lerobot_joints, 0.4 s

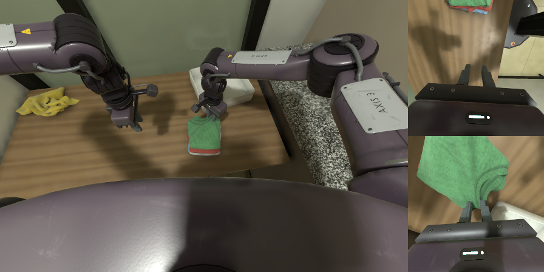R joints 85 9 -113 71 -66 3 18, 514 -33 99, 0 0 -100, 69 72 0, 20. L joints 115 54 -118 125 -75 7 74, 389 218 252, 0 0 -100, -100 -10 0, 26. Torso joints 814. Base. Head 0 64. Camera 118 2 723, 43 0 -90, 0 -100 0
{"right_j1.pos": 85.0, "right_j2.pos": 9.0, "right_j3.pos": -113.2, "right_j4.pos": 71.0, "right_j5.pos": -65.6, "right_j6.pos": 2.7, "right_j7.pos": 17.6, "right_grip.pos": 18, "left_j1.pos": 114.9, "left_j2.pos": 54.4, "left_j3.pos": -118.5, "left_j4.pos": 125.1, "left_j5.pos": -75.4, "left_j6.pos": 6.8, "left_j7.pos": 73.6, "left_grip.pos": 24, "t1.pos": 814.1, "forward.pos": 0.0, "left.pos": 0.0, "turn_left.pos": 0.0, "pan.pos": 0.1, "tilt.pos": 64.0}

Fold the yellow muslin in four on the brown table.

{"right_j1.pos": 85.4, "right_j2.pos": 9.2, "right_j3.pos": -112.9, "right_j4.pos": 71.4, "right_j5.pos": -66.0, "right_j6.pos": 2.8, "right_j7.pos": 17.9, "right_grip.pos": 18, "left_j1.pos": 114.8, "left_j2.pos": 54.4, "left_j3.pos": -118.5, "left_j4.pos": 125.1, "left_j5.pos": -75.4, "left_j6.pos": 6.8, "left_j7.pos": 73.6, "left_grip.pos": 24, "t1.pos": 814.2, "forward.pos": 0.0, "left.pos": 0.2, "turn_left.pos": 0.0, "pan.pos": 0.1, "tilt.pos": 64.0}
